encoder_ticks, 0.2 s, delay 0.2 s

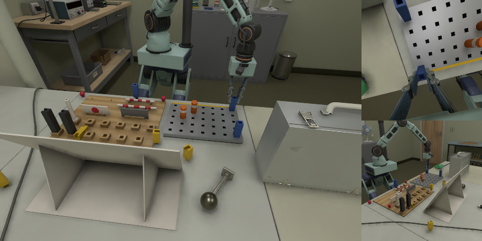R joints -54 38 9 97 -7 45 57, 287 456 85, 0 1 -100, 15 -99 -1, 23. Torso joints 279. Base. Camera 1054 395 533, -76 -18 -63, -26 97 3
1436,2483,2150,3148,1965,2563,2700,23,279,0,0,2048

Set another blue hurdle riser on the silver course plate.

1437,2484,2150,3146,1965,2564,2699,34,279,0,0,2048
